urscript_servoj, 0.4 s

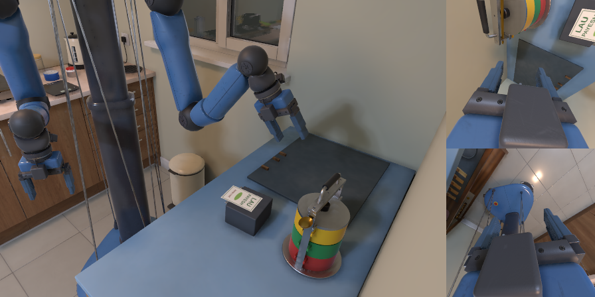R joints -14 -24 134 0 -109 14, 269 -170 140, 0 0 -100, 0 -100 0, 94. L joints 31 12 130 -18 -113 -97, 424 493 330, 24 48 -85, -75 -46 -47, 70. Torso joints 794. Base. Camera 1036 116 716, -81 25 -53, 28 96 3
servoj([-0.2365, -0.4276, 2.3375, 0.0003, -1.9092, 0.2365]) # right
rq_move(0) # right
servoj([0.5335, 0.2137, 2.2651, -0.3168, -1.9717, -1.6878]) # left
rq_move(64) # left
set_torso([0.794])
set_base([0.000, 0.000, 0.0000])

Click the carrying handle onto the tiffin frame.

servoj([-0.2361, -0.4287, 2.3382, 0.0003, -1.9082, 0.2361]) # right
servoj([0.5344, 0.2059, 2.2767, -0.3196, -1.9743, -1.6902]) # left
